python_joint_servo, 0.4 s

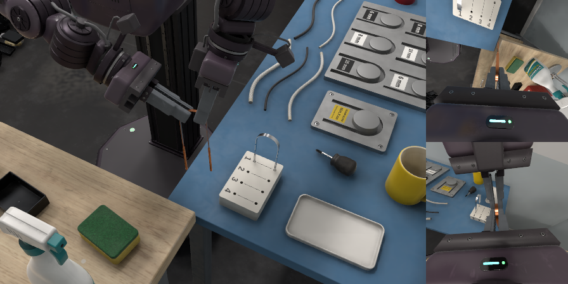R joints 105 -6 -95 82 -19 14 -99, 382 366 1067, -11 89 -45, 92 26 29, 6. L joints 37 129 -18 124 -64 39 47, 373 397 1069, 34 -17 -93, 92 26 29, 6. Torso joints 635. Camera 805 640 1597, -57 -29 -77, -46 89 0
right.servo_j([1.828, -0.106, -1.662, 1.435, -0.333, 0.249, -1.720])
right.gripper.move(0.006)
left.servo_j([0.642, 2.246, -0.309, 2.168, -1.109, 0.689, 0.822])
left.gripper.move(0.006)
torso.move(0.635)

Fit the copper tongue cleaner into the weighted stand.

right.servo_j([1.827, -0.108, -1.663, 1.434, -0.333, 0.247, -1.719])
right.gripper.move(0.029)
left.servo_j([0.641, 2.246, -0.310, 2.167, -1.109, 0.690, 0.819])
left.gripper.move(0.004)
